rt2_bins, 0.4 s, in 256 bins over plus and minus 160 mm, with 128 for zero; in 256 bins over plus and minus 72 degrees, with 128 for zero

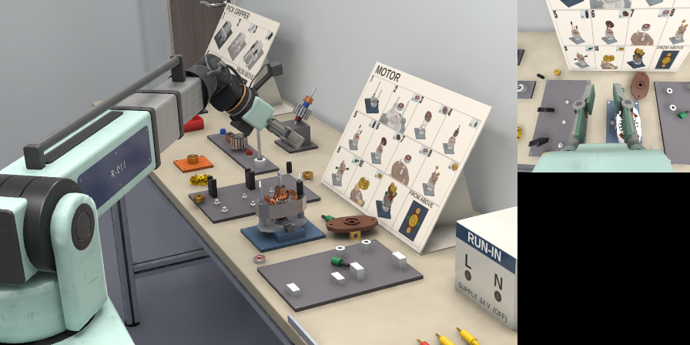R 643 510 172, 75 4 -66, 5 -100 0, 31. Base. Camera -27 -997 729, 34 87 -36, 92 -39 -6

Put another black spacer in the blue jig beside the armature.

0 154 198 128 128 125 137 173 128 128 128
